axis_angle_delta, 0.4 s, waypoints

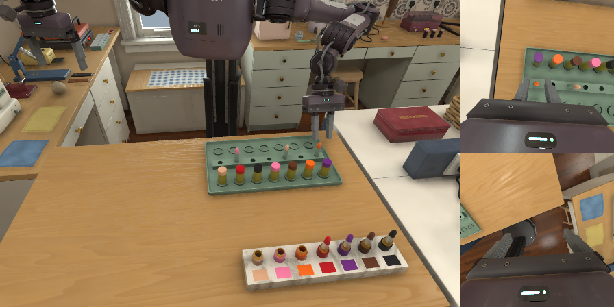R 446 -322 1183, 0 0 -100, 0 -100 0, 110. L 360 404 984, 46 14 -88, 30 -96 0, 31. Base. Camera 1072 243 1500, -74 -13 -66, -18 98 1

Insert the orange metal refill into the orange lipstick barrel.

right position: -0.1 0.0 0.0; rotation: 0.42 -0.89 -0.19 0.1
left position: -0.1 0.1 -4.7; rotation: -0.17 0.23 0.96 0.1
base: 0.0 0.0 0.0
